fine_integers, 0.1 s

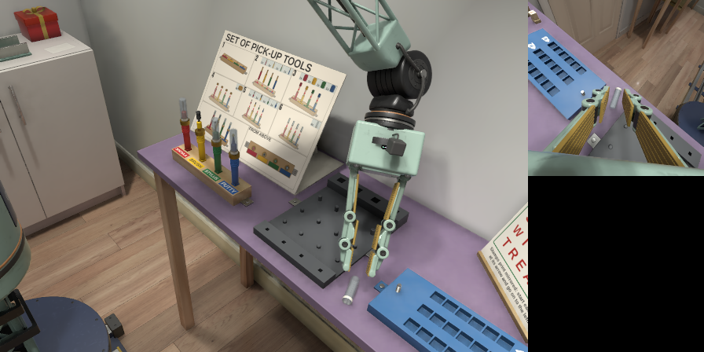R 557 -690 64, -55 -31 -78, -56 82 7, 31. Camera 74 -961 637, 54 59 -59, 74 -67 1
55745,-69024,6351,7600,-23452,1695,3107

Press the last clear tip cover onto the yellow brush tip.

55998,-68908,6148,5544,-23299,1892,3107
